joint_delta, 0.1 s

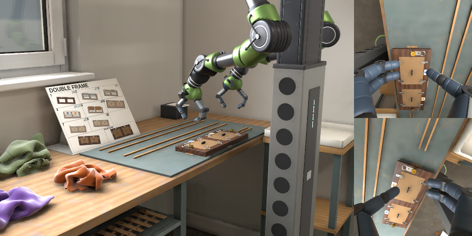R joints -14 -41 118 12 -38 162, 250 -165 144, 1 0 -100, -91 -42 -1, 50, tips 0 -34 131, 12 33 132, -12 33 132. L joints -21 -41 118 -16 -39 -154, 248 177 144, 0 0 -100, 100 -8 0, 50, tips 0 34 131, 12 -33 132, -12 -33 132. Torso joints 825. Base. Camera -673 1575 508, 57 -80 -21, -82 -58 0

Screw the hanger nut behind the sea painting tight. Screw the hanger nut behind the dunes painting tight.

done
